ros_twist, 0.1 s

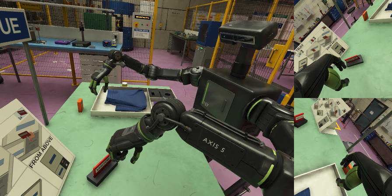R 583 -359 139, 4 3 -100, 90 43 5, 43, tips 15 18 124, 23 76 126, 7 76 126, -10 40 66, -22 39 59. L 539 140 146, 0 0 -100, -85 53 0, 31, tips 15 -24 124, 24 -70 126, 6 -70 125, -10 -40 66, -21 -39 60. Base. Camera 614 459 524, -32 -83 -46, -94 32 9

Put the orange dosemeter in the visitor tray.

right_twist: {linear: {x: 0.102, y: -0.038, z: 0.000}, angular: {x: -0.01, y: 0.00, z: -0.56}}
right_gripper: {position: 0.043}
right_thumb: {thumb_x: 0.000, thumb_y: 0.000, thumb_z: 0.000}
right_index: {index_x: 0.000, index_y: 0.000, index_z: 0.000}
right_middle: {middle_x: 0.000, middle_y: 0.000, middle_z: 0.000}
right_ring: {ring_x: 0.000, ring_y: 0.000, ring_z: 0.000}
right_little: {little_x: 0.000, little_y: 0.000, little_z: 0.000}
left_twist: {linear: {x: 0.066, y: -0.088, z: -0.031}, angular: {x: 0.01, y: 0.03, z: -0.33}}
left_gripper: {position: 0.032}
left_thumb: {thumb_x: 0.000, thumb_y: 0.000, thumb_z: 0.000}
left_index: {index_x: 0.000, index_y: 0.000, index_z: 0.000}
left_middle: {middle_x: 0.000, middle_y: 0.000, middle_z: 0.000}
left_ring: {ring_x: 0.000, ring_y: 0.000, ring_z: 0.000}
left_little: {little_x: 0.000, little_y: 0.000, little_z: 0.000}
cmd_vel: {linear: {x: 0.000, y: 0.000}, angular: {z: 0.00}}
